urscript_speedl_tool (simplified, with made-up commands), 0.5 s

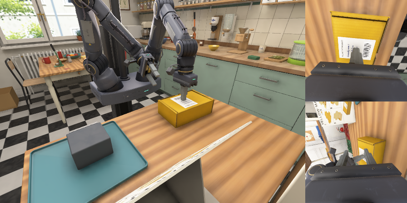R 7 242 652, 44 47 -77, -23 89 40, 49. L 140 325 614, 2 100 -4, -50 4 86, 0. Base. Camera 419, -1 49 87, 100 2 0

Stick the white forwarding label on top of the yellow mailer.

right: speedl(in_tool([0.012, -0.010, -0.007, -0.06, -0.01, 0.00]), a=5)
right: rq_move(141)
left: speedl(in_tool([0.000, 0.065, -0.008, 0.00, 0.00, 0.00]), a=5)
left: rq_move(255)
set_base([0.000, 0.000, 0.000])
